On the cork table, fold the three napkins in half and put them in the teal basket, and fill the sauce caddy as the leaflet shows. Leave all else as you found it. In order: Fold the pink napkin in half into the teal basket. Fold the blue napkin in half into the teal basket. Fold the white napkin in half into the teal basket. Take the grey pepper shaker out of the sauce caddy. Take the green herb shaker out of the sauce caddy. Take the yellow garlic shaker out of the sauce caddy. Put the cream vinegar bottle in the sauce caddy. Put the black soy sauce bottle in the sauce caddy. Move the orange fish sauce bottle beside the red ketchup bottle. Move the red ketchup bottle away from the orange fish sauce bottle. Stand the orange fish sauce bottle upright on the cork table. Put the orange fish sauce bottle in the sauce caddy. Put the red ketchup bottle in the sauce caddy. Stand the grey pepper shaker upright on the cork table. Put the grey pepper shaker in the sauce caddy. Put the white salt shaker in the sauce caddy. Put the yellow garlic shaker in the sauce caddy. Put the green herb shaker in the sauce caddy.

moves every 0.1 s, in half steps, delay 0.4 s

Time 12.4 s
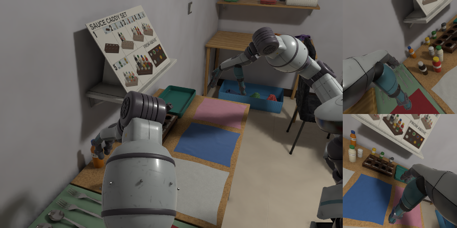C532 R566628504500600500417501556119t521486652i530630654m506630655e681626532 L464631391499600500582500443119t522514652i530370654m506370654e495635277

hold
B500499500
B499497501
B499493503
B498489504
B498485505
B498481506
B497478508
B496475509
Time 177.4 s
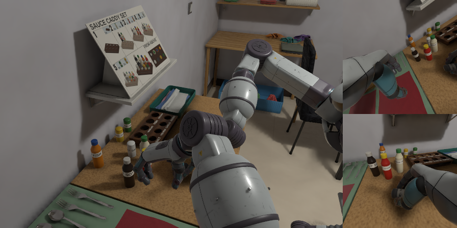C532 R511685435459584464434500575030t521533653i529581654m505584654e599599529 L494640381500600500593500464061t521483653i530401655m506401655e553629270

R499508501
R499506501
R500506500
R501508499
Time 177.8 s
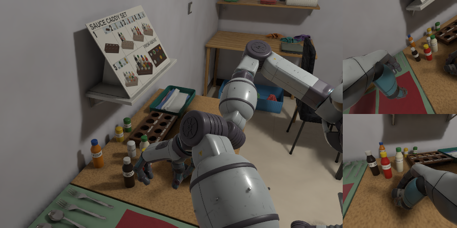C532 R511686435459584464434500575030t521533653i529581654m505584654e598601529 L494640381500600500593500464061t521483653i530401655m506401655e553629270

R500500500
hold
hold
hold
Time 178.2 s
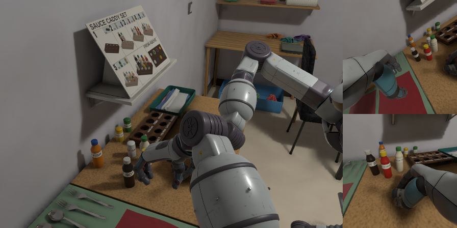C532 R511687435459584464434500575030t522533653i529581654m505584654e598601529 L494640381500600500593500464061t521483653i530401655m506401655e553629270

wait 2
Rt500514497i500490497m501494498
Rt500506499i500496499m500498499
Rt500499500i500501500m500501500
hold
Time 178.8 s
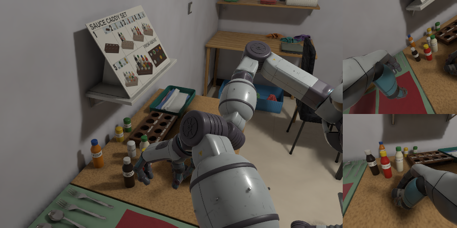C532 R511687435459584464434500575030t521533653i529581654m505584654e598601529 L494640381500600500593500464061t521483653i530401655m506401655e553629270

Ri500501500m500501500
Rt500499500i500501500m500501500
Rt500498500i500502500m500502500
Rt500494500i500508500m500506500
Rt500491500i500511500m500509500
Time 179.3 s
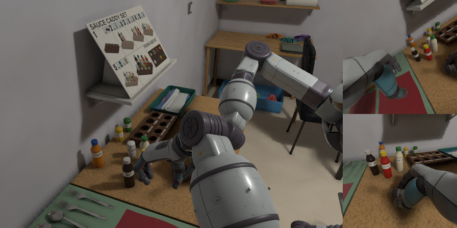C532 R511687435459584464434500575033t521531653i530583654m505586654e598601529 L494640381500600500593500464061t521483653i530401655m506401655e553629270

Rt500491500i500511500m500509500
Rm500505500
hold
hold
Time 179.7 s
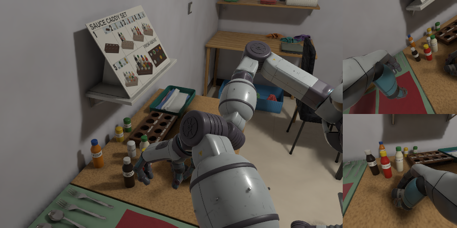C532 R511687435459584464434500575045t521526653i530590655m505591654e598601529 L494640381500600500593500464061t521483653i530401655m506401655e553629270

hold
hold
hold
hold
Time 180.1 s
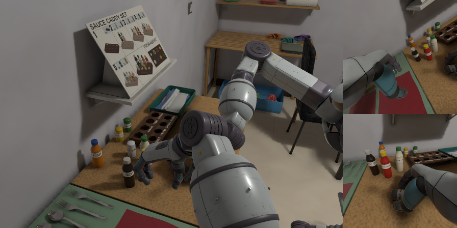C532 R511687435459584464434500575056t521520653i530596655m505596654e598601529 L494640381500600500593500464061t521483653i530401655m506401655e553629270

hold
R501490501
R501478501499500501500
R504456504497502503500
R506442511496504504500
R503442532496508507500e538472524
R498456555495510509500
R492468577493514510500
R492480590492516512500
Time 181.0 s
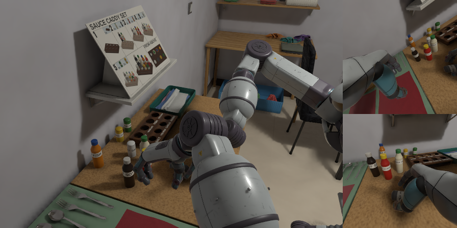C532 R511681436457583463434500575056t521520653i530596655m505596654e602598531 L494640381500600500593500464061t521483653i530401655m506401655e553629270

R490484594491518513500e556522551
R492484592492518515500e553518543
R490484591494518513500e551516539
R490484591494518513500e551520539
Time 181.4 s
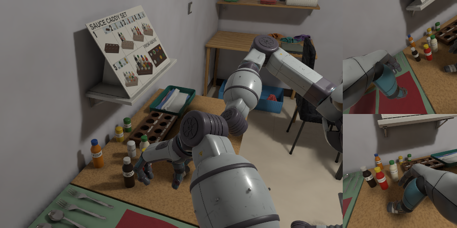C532 R510672448449578464441499581056t521520653i530596655m505596654e612598539 L494640381500600500593500464061t521483653i530401655m506401655e553629270

R489484593492518515500e551526539
R487484591492518515500e547522532
R482490589494518513500
R473492583494516513500
